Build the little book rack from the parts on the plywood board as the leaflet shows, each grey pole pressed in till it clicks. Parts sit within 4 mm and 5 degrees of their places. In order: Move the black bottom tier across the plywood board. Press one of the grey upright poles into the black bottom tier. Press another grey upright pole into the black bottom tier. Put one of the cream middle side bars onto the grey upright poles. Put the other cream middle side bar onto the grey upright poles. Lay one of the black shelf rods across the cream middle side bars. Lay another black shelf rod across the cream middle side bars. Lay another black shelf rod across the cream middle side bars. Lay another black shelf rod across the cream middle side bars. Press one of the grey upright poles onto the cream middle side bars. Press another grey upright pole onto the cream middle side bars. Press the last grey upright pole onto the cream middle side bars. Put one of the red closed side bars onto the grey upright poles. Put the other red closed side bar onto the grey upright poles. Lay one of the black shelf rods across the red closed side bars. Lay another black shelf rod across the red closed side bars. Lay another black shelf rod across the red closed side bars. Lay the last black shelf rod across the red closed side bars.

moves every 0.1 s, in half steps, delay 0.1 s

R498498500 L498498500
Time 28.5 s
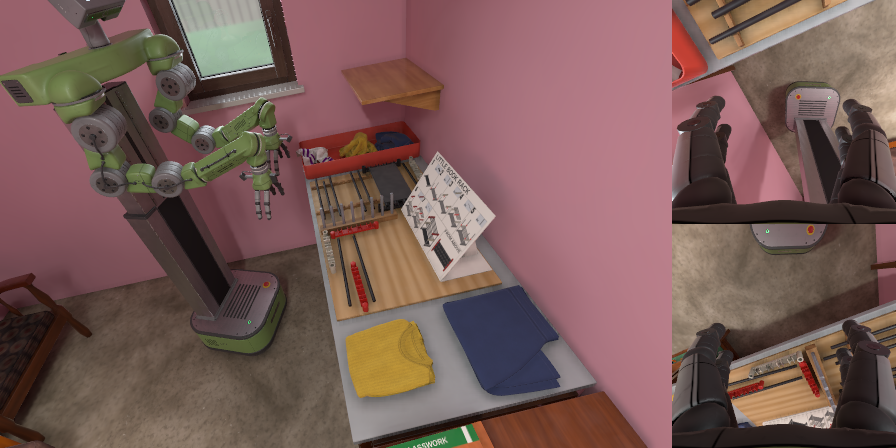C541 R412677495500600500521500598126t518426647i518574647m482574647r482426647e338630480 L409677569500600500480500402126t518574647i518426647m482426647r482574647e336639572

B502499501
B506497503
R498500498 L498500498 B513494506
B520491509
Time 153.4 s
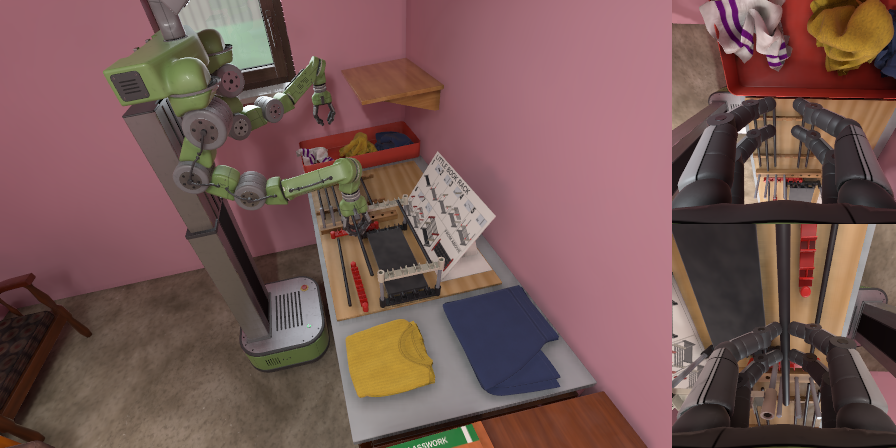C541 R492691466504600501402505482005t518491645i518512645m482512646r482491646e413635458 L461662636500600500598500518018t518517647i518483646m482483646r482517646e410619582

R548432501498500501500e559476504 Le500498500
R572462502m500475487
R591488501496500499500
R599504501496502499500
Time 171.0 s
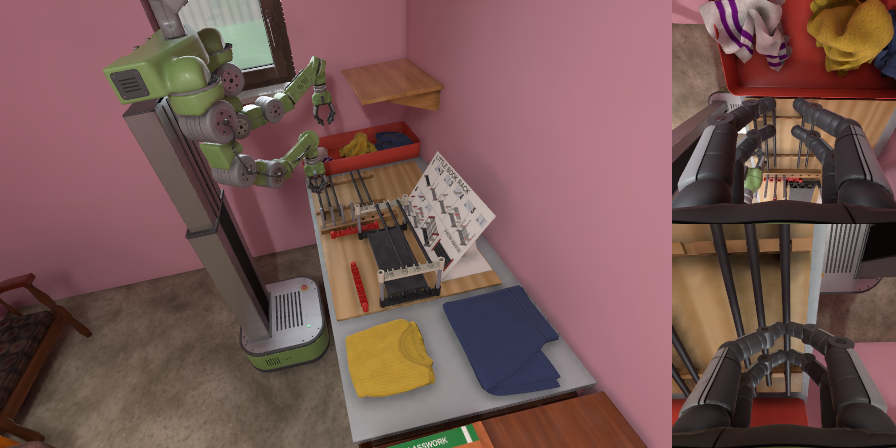C541 R448712565501600501402501482000t518496645i518508644m482508644r482496644e417643494 L461663636500600500598500518018t518517647i518483646m482483646r482517646e410619582

R529408442498500501500i500500502m500499502r500500502
R535418429i500497501m500496501
R540432418i500495500m500495500
R544442411t500502499i500498499m500498499r500502499
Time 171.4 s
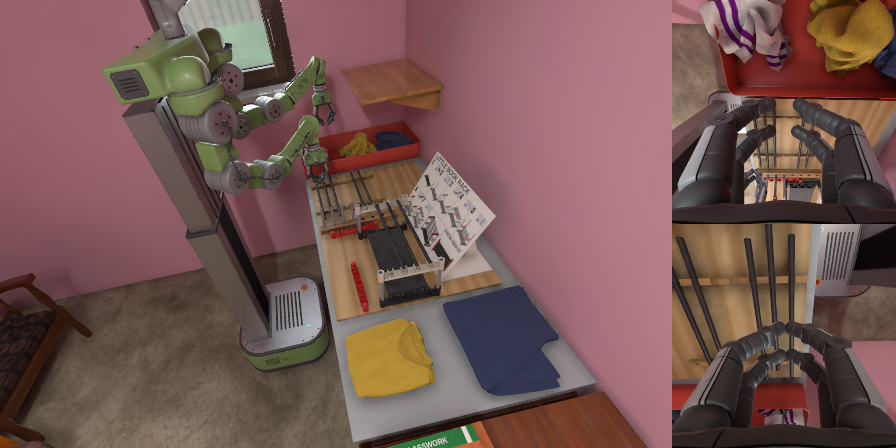C541 R454693555500600501402500482000t518495647i518509647m482509647r482495647e417640487 L461663636500600500598500518018t518517647i518483646m482483646r482517646e410619582

R548450406496500499500t500508496i500491495m500490495r500511495
R550458404t500505498i500495497m500494497r500507497
R551466402i500495498
R551472400496500501500
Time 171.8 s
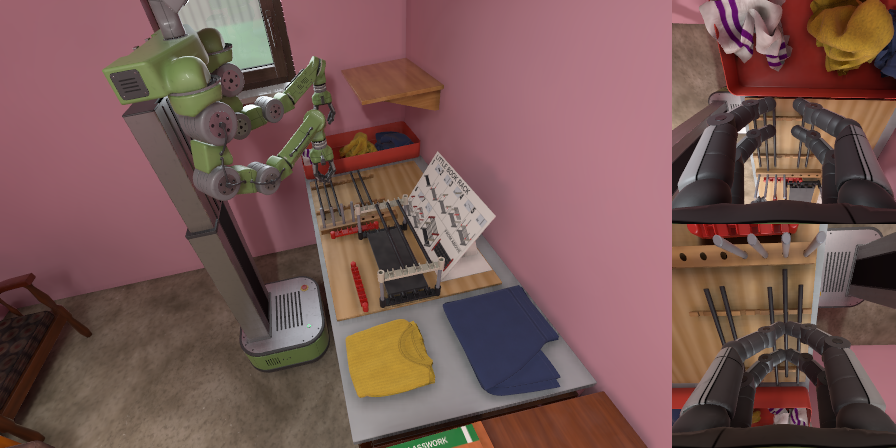C541 R464682536501600501402501482000t518496647i518508646m482507647r482496647e417637477 L461663636500600500598500518018t518517647i518483646m482483646r482517646e410619582

R552478398
R553482396t500503498i500495498m500495498r500505498
R553488395
R553492395496500499500
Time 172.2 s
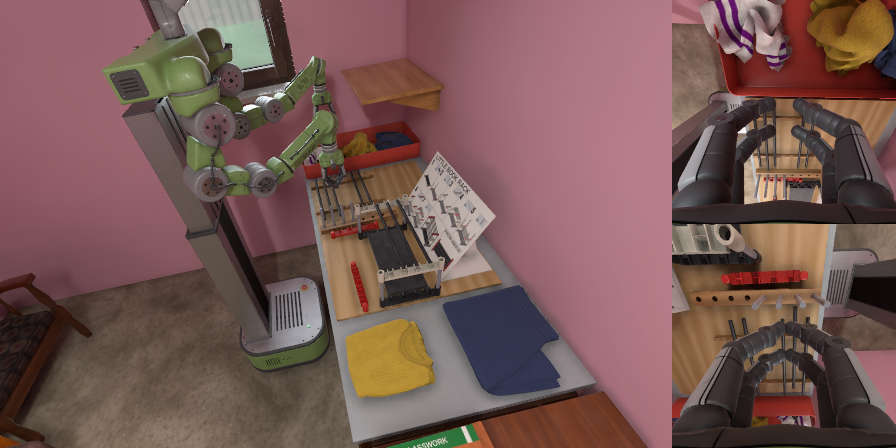C541 R475677516500600500402500482000t518496647i518508646m482508647r482495647e416634470 L461663636500600500598500518018t518517647i518483646m482483646r482517646e410619582

R553496396
R554498397m500496498
R553502395
R553504395r500504498
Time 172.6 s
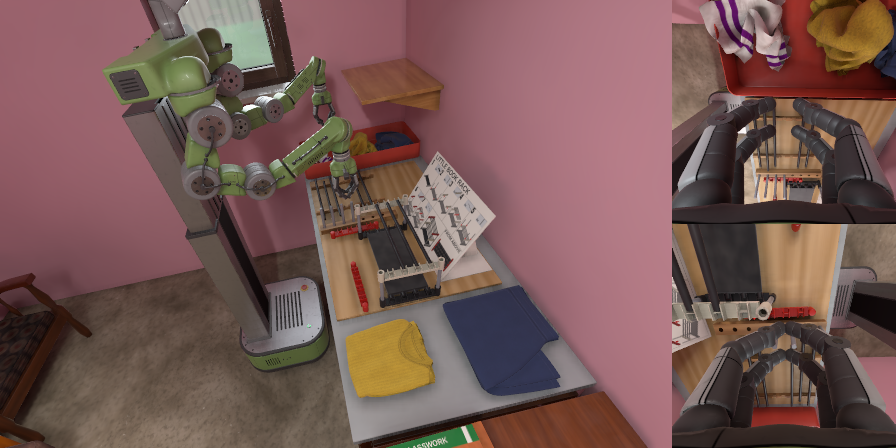C541 R486676495500600499402500482000t518495646i518508646m482508647r482495647e418632465 L461663636500600500598500518018t518517647i518483646m482483646r482517646e410619582

R553506395496500499500i500496499
R553508396i500496499
R552510398i500496498
R551512400r500504498
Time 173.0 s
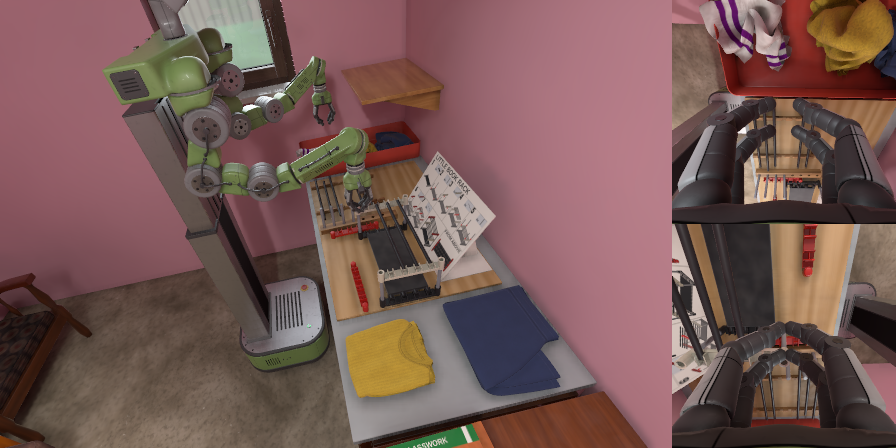C541 R497677474500600498402499482000t518496646i518508647m482508647r482495646e423631462 L461663636500600500598500518018t518517647i518483646m482483646r482517646e410619582

R546516411497500497500t500503499
R538522426
R523530450
R512532472m500496498
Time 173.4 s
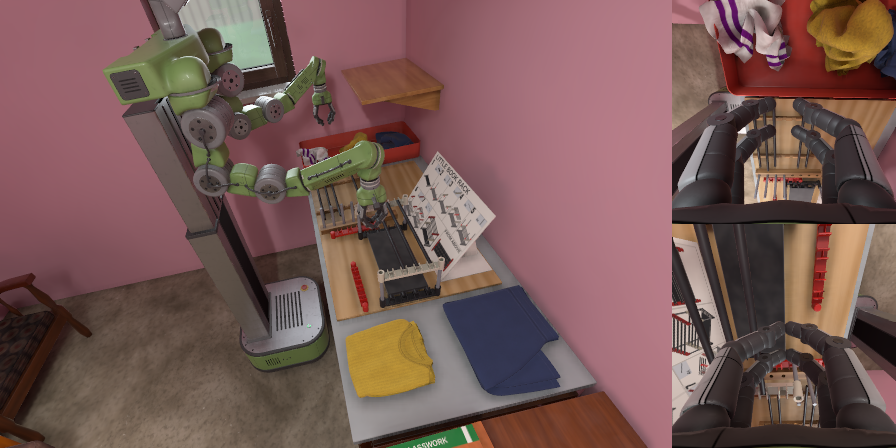C541 R507680456500600497402500482000t518495647i518508646m482508647r482495646e431631458 L462662636500600500598500518018t518517647i518483646m482483646r482517646e410619582

R503520490t500502498
R499506498
hold
Ri500497499
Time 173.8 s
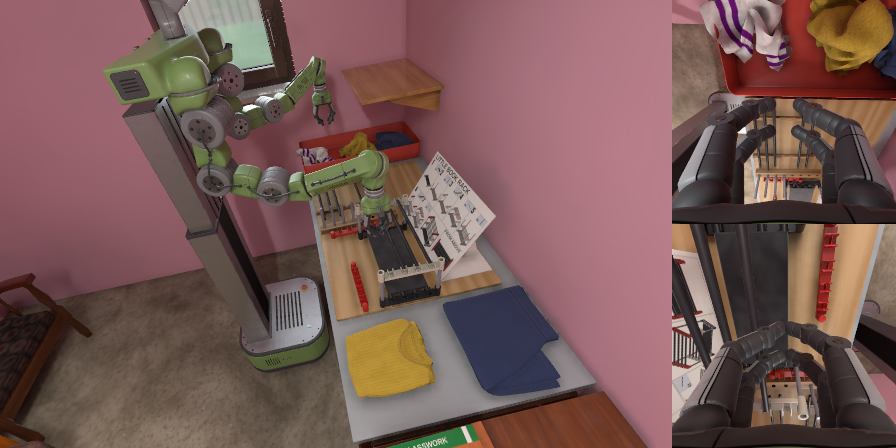C541 R509685453501600497402500482000t518495646i518508646m482508646r482495646e432633457 L461662636500600500598500518018t518517647i518483646m482483646r482517646e410619582

hold
hold
R497482503t500501499i500498499m500498498r500502498
R493466510t500495500i500503500m500503499r500495499
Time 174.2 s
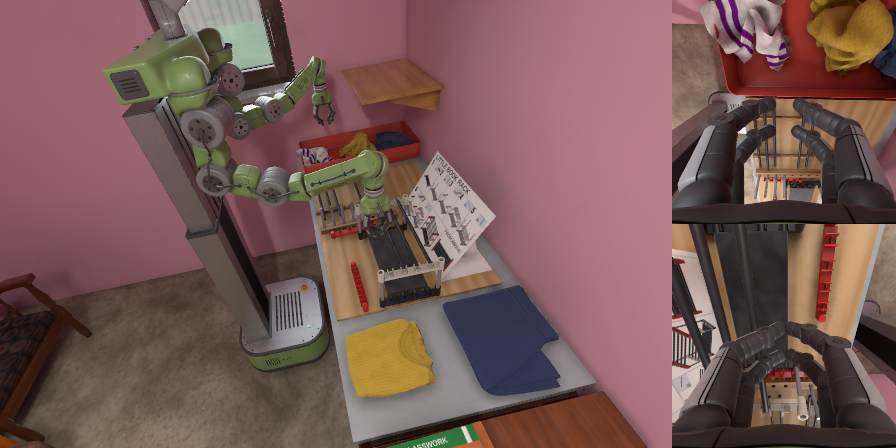C541 R509685453501600497402500482000t518495646i518508646m482508646r482495646e432633457 L461663636500600500598500518018t518517647i518483646m482483646r482517646e410619582

R480464534t500489501i500509501m500509501r500488501
R467474557t500488501i500511501m500511501r500486501
R455486579i500508501m500508501r500490501
R447494589502500501500
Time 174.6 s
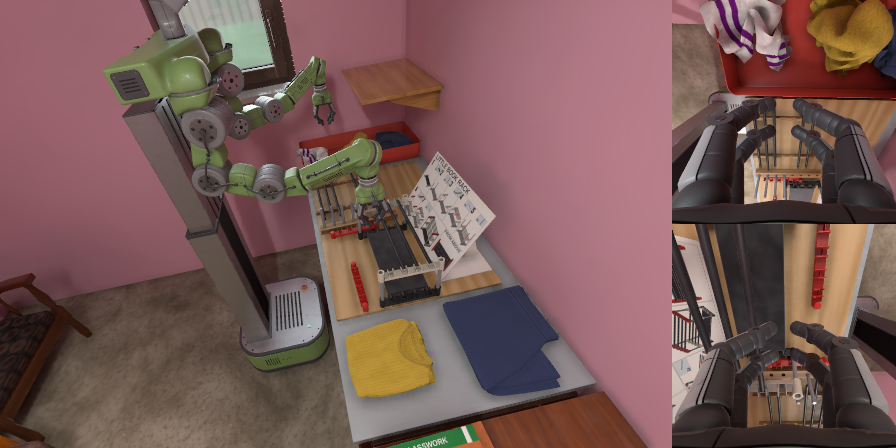C541 R506679460501600496402501482014t518485647i518515647m482515646r482486646e429631459 L462662636500600500598500518018t518517647i518483646m482483646r482517646e410619582

R446498595i500501500m500501500r500499500
R445502597
R445506597503498503500t500501500m500499500
R446508595i500499500
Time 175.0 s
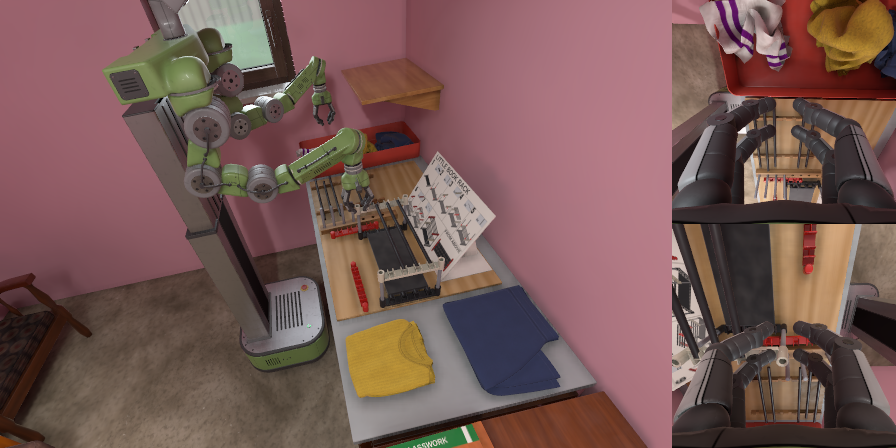C541 R493678482501600497402501482021t518482647i518518647m482519647r482482647e421633462 L461663636500600500598500518018t518517647i518483646m482483646r482517646e410619582

R446510595r500501500
R446516595m500499500
R446528593
R450538588
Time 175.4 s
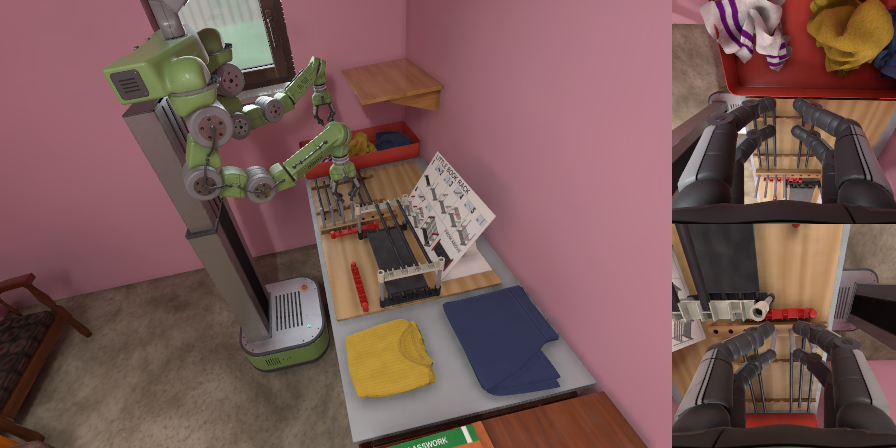C541 R482681502501600497402500481019t518483647i518517647m482518647r482482647e417636466 L461663636500600500598500518018t518517647i518483646m482483646r482517646e410619582

R452544586504500501500
R452548586
R453550584
R451550584
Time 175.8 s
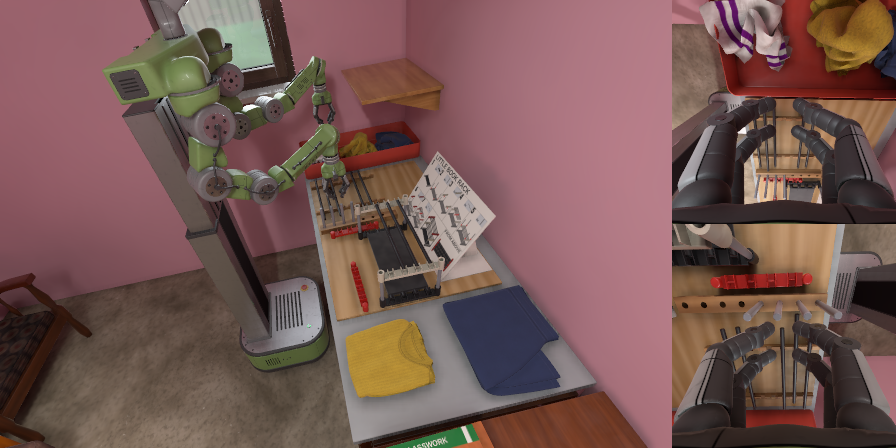C541 R472691520500600498402500481019t518483647i518517647m482517647r482482647e416641470 L461663636500600500598500518018t518517647i518483646m482483646r482517646e410619582

R451550584
R452550586504500499500
R453548584
R453548584
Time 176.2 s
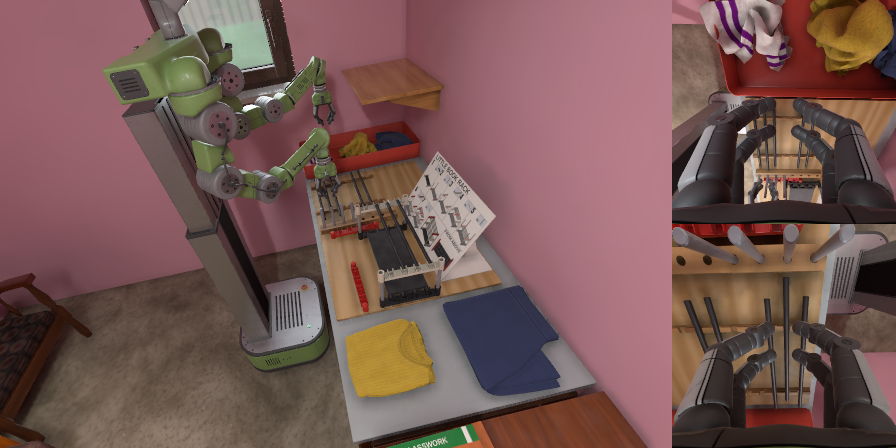C541 R462701538500600498402500481019t518483647i518517647m482517647r482482647e416645476 L461663636500600500598500518018t518517647i518483646m482483646r482517646e410619582

R453548584
R455548583
R458544573
R465538565
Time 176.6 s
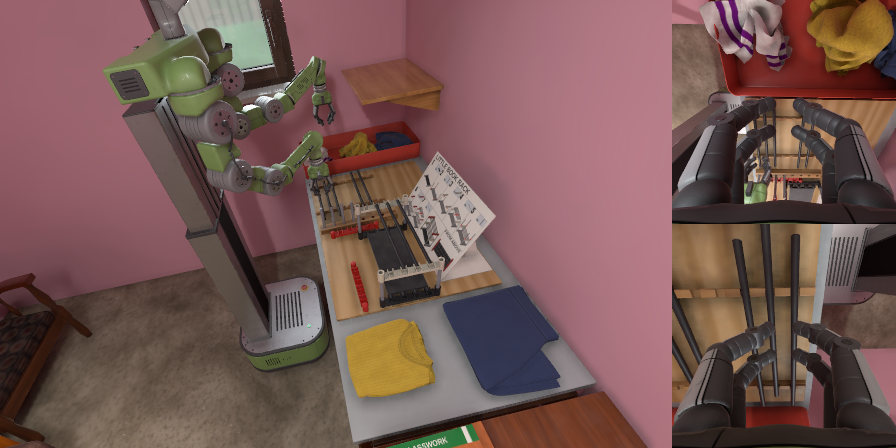C541 R453712556500600498402500481019t518483647i518517647m482517647r482482647e417646486 L461663636500600500598500518018t518517647i518483646m482483646r482517646e410619582

R471528550504500501500
R479518536
R491510518
hold
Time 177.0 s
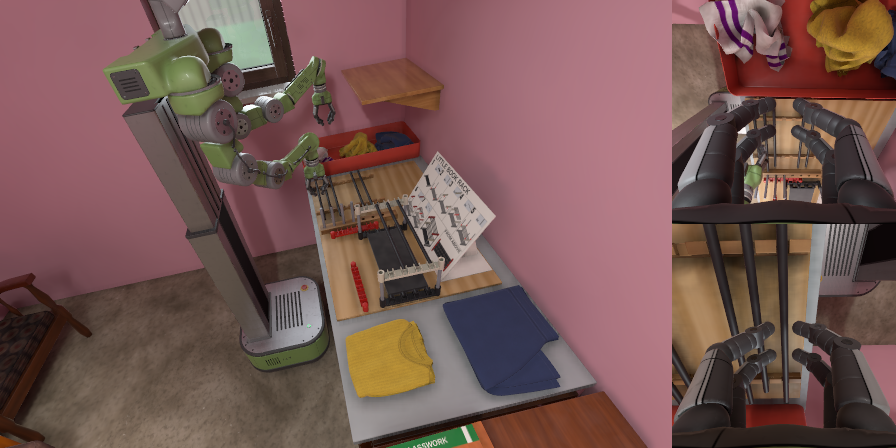C541 R447717565500600499402500481019t518483647i518517647m482517647r482482647e417645495 L461663636500600500598500518018t518517647i518483646m482483646r482517646e410619582

hold
hold
R499498498
R499502498
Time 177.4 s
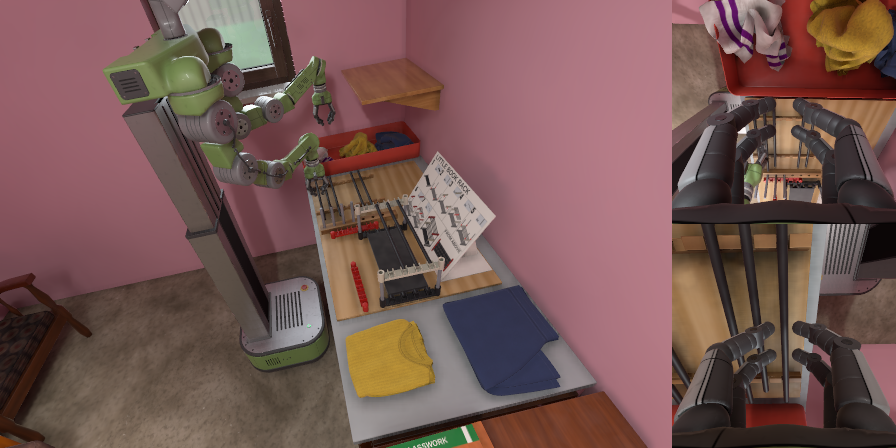C541 R447718566500600500402500481019t518483647i518517647m482517647r482482647e417645495 L461663636500600500598500518018t518517647i518483646m482483646r482517646e410619582

R498520499
R498538499
R499542498
R499536498
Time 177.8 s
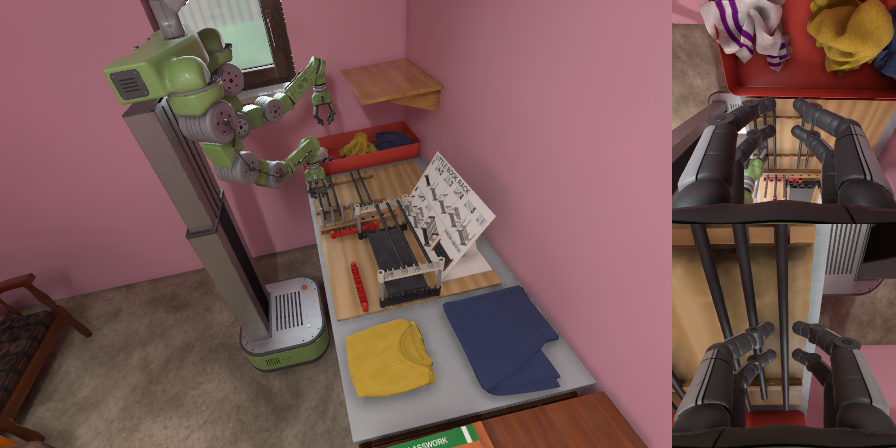C541 R447723566500600500402500481019t518483647i518517647m482517647r482482647e417645496 L461663636500600500598500518018t518517647i518483646m482483646r482517646e410619582

R499520498
hold
hold
hold
Rt500505500i500494500m500495500r500505500
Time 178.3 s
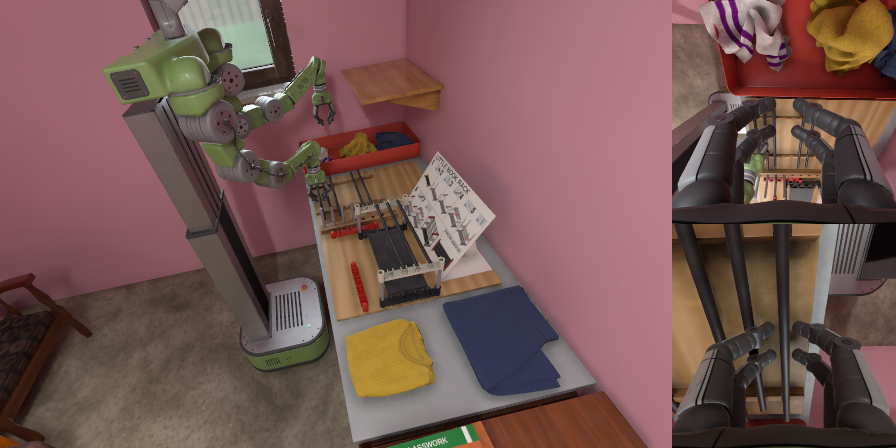C541 R447727566500600500402500481019t518483647i518517647m482517647r482482647e418646497 L461663636500600500598500518018t518517647i518483646m482483646r482517646e410619582

R499500496
Rt500505500i500494500m500495500r500505500
R499498496t500505500i500494500m500495500r500505500
R499498496t500501500i500499499m500498500r500505500
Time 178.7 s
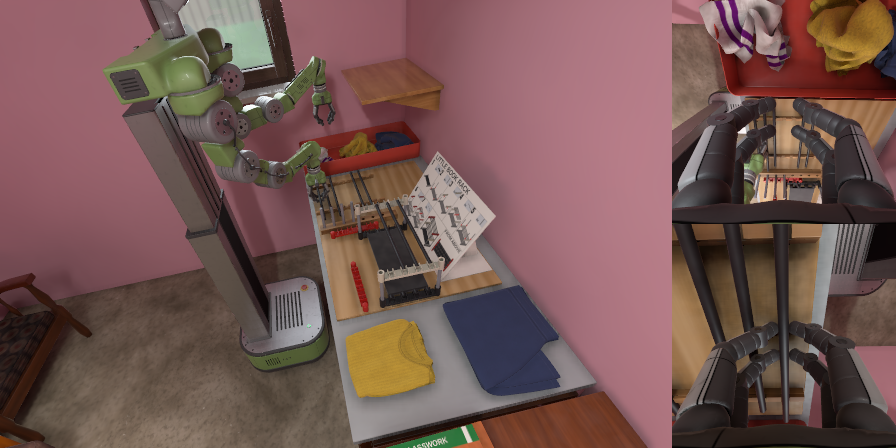C541 R447727566500600500402500481010t518487647i518513647m482513647r482487647e418646496 L461663636500600500598500518018t518517647i518483646m482483646r482517646e410619582

R499494496t500505498i500491496m500493497r500507497
R499474496t500510495i500484492m500485493r500514493
R501448498t500514493i500478490m500479490r500519490
R504422495i500479490m500480490
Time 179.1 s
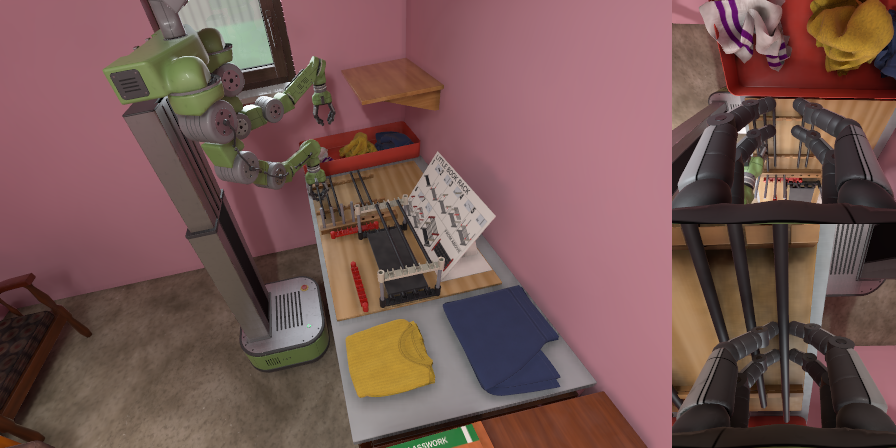C541 R447723565500600500402500481007t518489647i518512647m482512646r482489646e417646495 L461663636500600500598500518018t518517647i518483646m482483646r482517646e410619582

R505404491
R511394476m500481491
R518398459
R527408443498500501500
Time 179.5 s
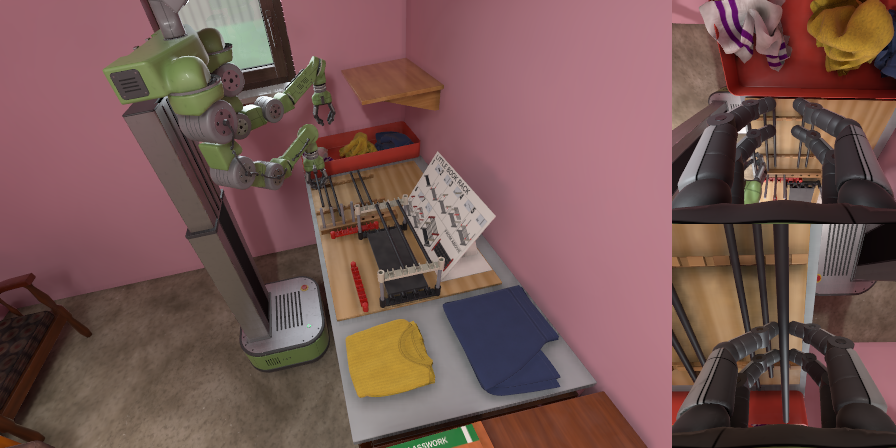C541 R449704562500600501402500481006t518489646i518511646m482511646r482489646e417644492 L461663636500600500598500518018t518517647i518483646m482483646r482517646e410619582

R537418429
R542430418
R546440413496500499500
R547452407
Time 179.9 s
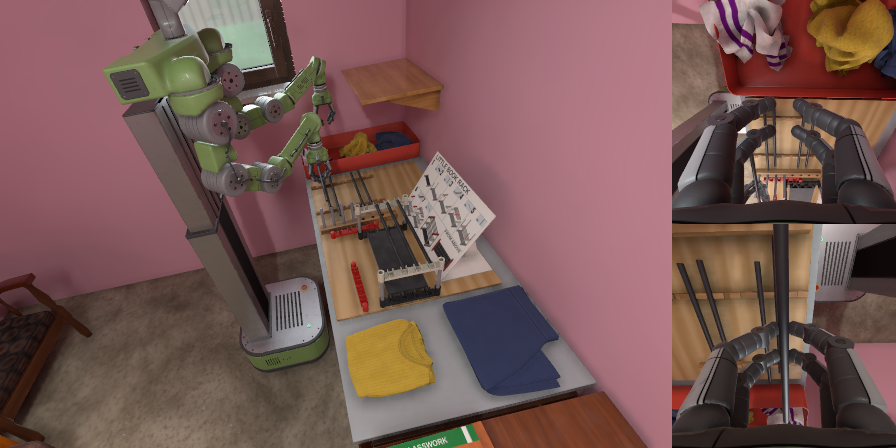C541 R457688548500600501402500481006t518489646i518511646m482511646r482489646e417641484 L461663636500600500598500518018t518517647i518483646m482483646r482517646e410619582

R548458404
R551466402
R551470400
R552478398496502501500
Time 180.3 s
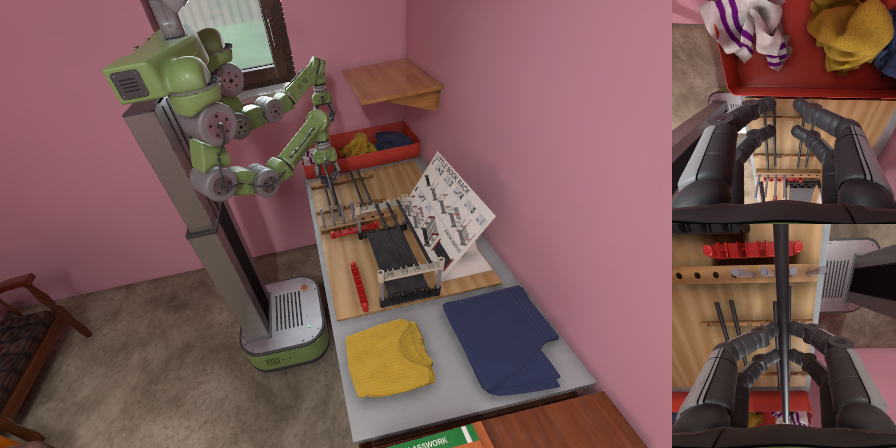C541 R466680531500600500402500481006t518489646i518511646m482511646r482489646e417638475 L461663636500600500598500518018t518517647i518483646m482483646r482517646e410619582

R554482397
R554488397
R553492396
R553496396496500499500
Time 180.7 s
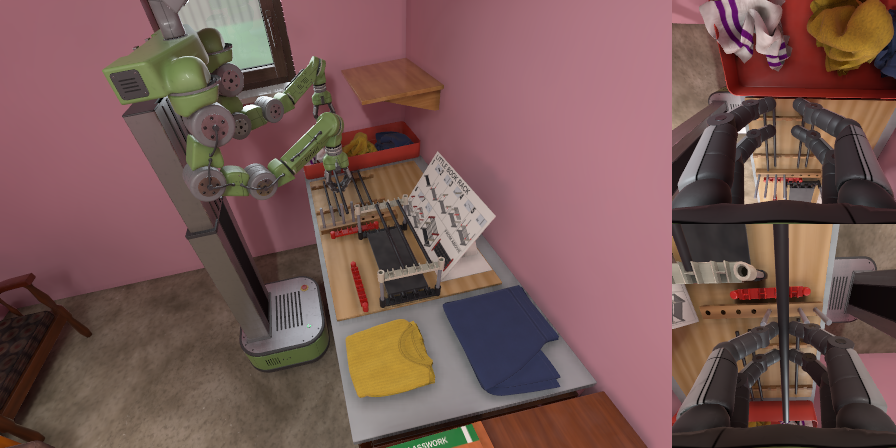C541 R479676508500600499402499482006t518489646i518511646m482511646r482489646e417635468 L461663636500600500598500518018t518517647i518483646m482483646r482517646e410619582

R553498396
R553500396
R554502397
R554506397496500499500
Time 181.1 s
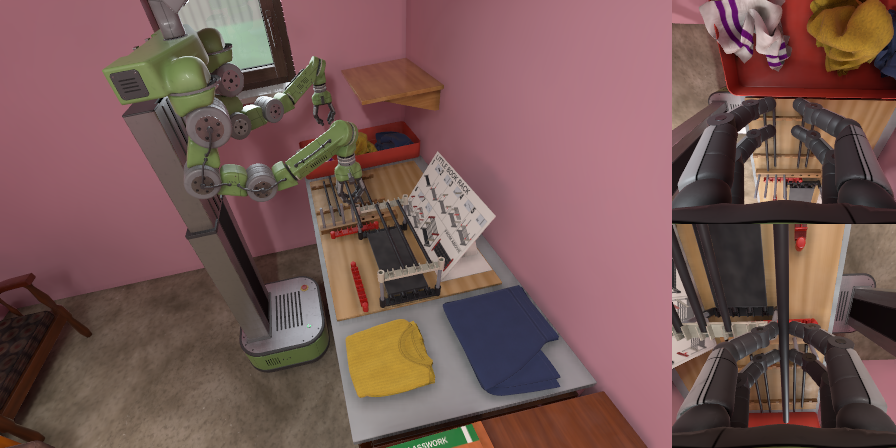C541 R490676487500600498402499482006t518489646i518511646m482511646r482489646e419633464 L461663636500600500598500518018t518517647i518483646m482483646r482517646e410619582

R553508396e532492484
R552510398e537492481
R551512400e537494479
R544518411
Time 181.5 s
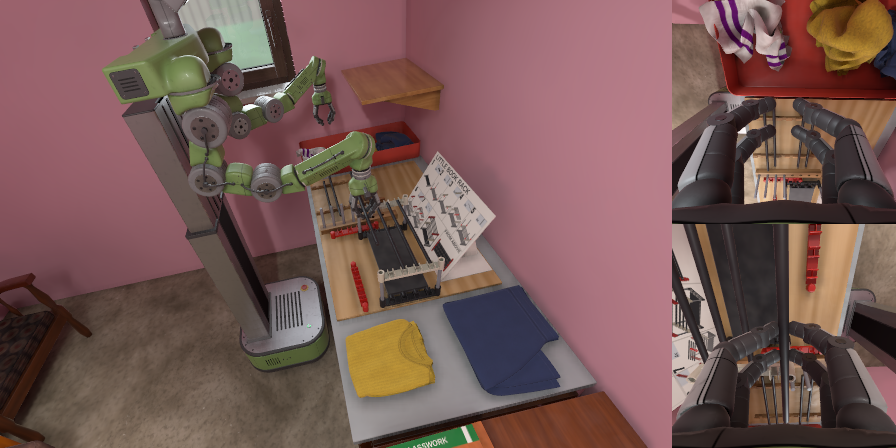C541 R502678467500600497402499482006t518489646i518511646m482511646r482489646e426631461 L461663636500600500598500518018t518517647i518483646m482483646r482517646e410619582

R538522426
R524528451
R512530474
R503522490
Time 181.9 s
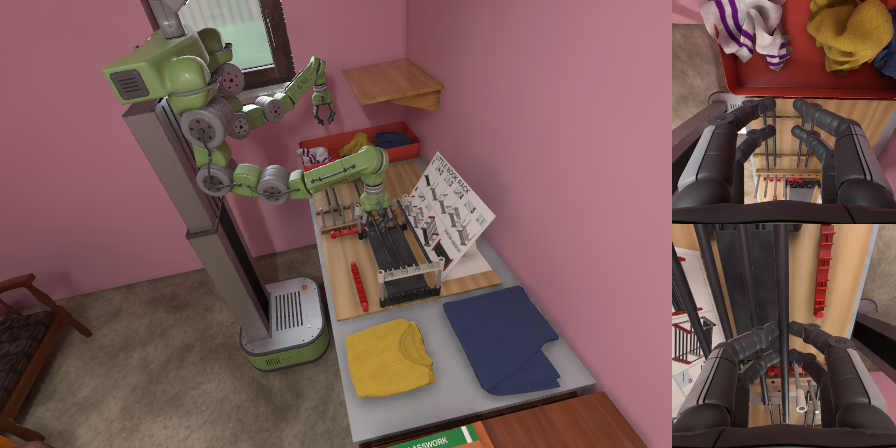C541 R509683453500600497402499482006t518489646i518511646m482511646r482489646e432632457 L462662636500600500598500518018t518517647i518483646m482483646r482517646e410619582

hold
hold
hold
R496508499498500499500
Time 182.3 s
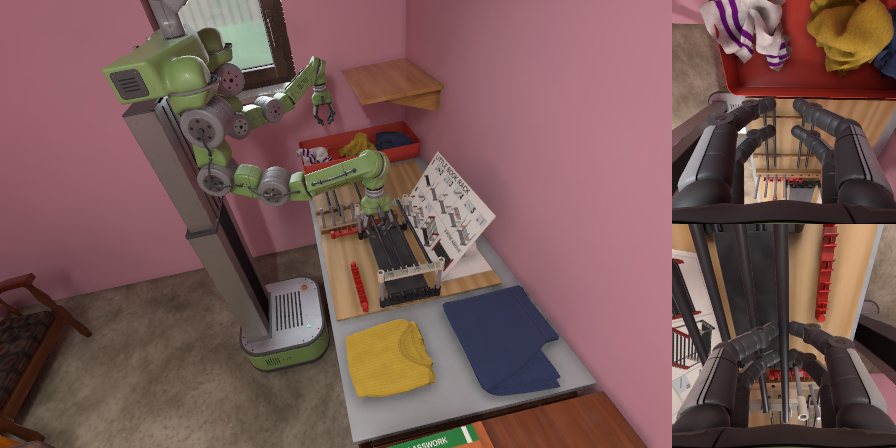C541 R509685453500600496402499482006t518489646i518511646m482511646r482489646e433633457 L461662636500600500598500518018t518517647i518483646m482483646r482517646e410619582

R494516500496500499500
R493518502
R495514503
R497510503
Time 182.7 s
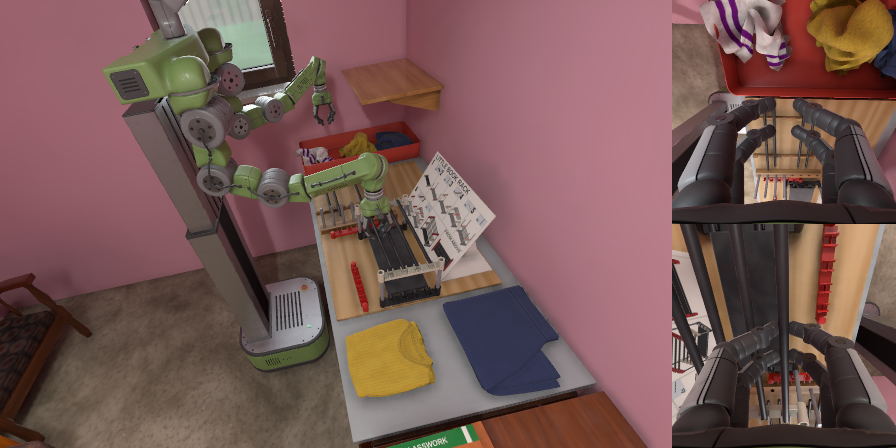C541 R509688453501600495402500482006t518489646i518511646m482511646r482489646e431634457 L462662636500600500598500518018t518517647i518483646m482483646r482517646e410619582

R496506505
R497506503502500499500
R498508499504500499500
R499510498506500502500
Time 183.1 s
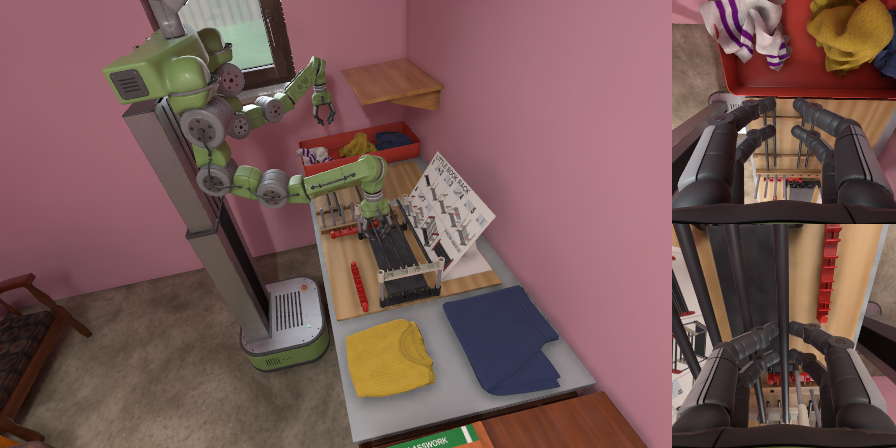C541 R508689454501600495402500482006t518489646i518511646m482511646r482489646e431635457 L461662636500600500598500518018t518517647i518483646m482483646r482517646e410619582

R499510498506500502500
R499508498
hold
hold
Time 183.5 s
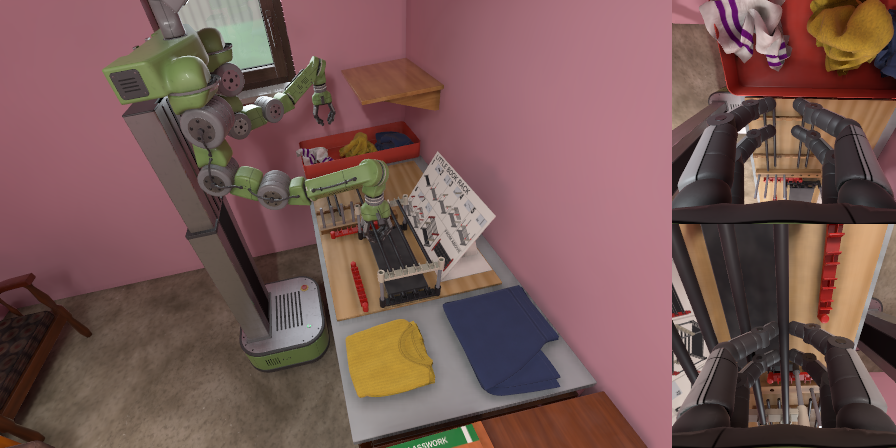C541 R508692454500600499402500482006t518489646i518511646m482511646r482489646e432636457 L461662636500600500598500518018t518517647i518483646m482483646r482517646e410619582

R498498499t500510496i500485494m500486494r500514494
Rt500503498i500495498m500495498r500505498
R498496499t500499500i500501500m500501500r500499500
R498492499t500499500i500501500m500501500r500499500
R499472504500502500500t500499500i500501500m500501500r500499500
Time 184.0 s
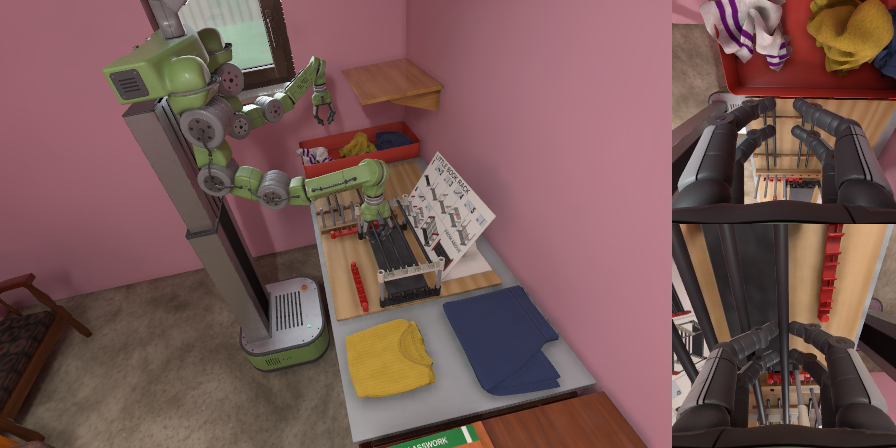C541 R508692454500600499402500483008t518488646i518512647m482512646r482488646e432636457 L461662636500600500598500518018t518517647i518483646m482483646r482517646e410619582

R499450510502506501500t500498500i500502500m500502500r500498500
R499434533504518501500t500494500i500506500m500505500r500495500
R496432557504528501500m500506500r500494500
R494438573506536500500
